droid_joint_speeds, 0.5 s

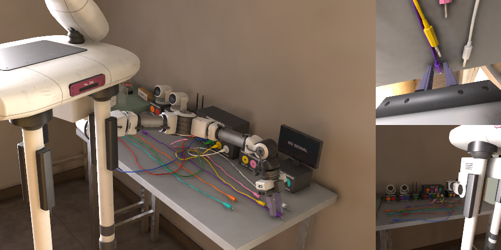R joints 26 81 85 78 -83 -71 8, 465 -626 868, -13 -35 -93, 94 -35 0, 26. Torso joints 632. Base. Camera -817 -965 1729, 80 45 -40, 51 -86 6

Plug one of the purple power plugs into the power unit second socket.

[0.00, 0.00, 0.00, 0.00, 0.00, 0.00, 0.00, 1.00, 0.000, 0.000, 0.000, 0.000]
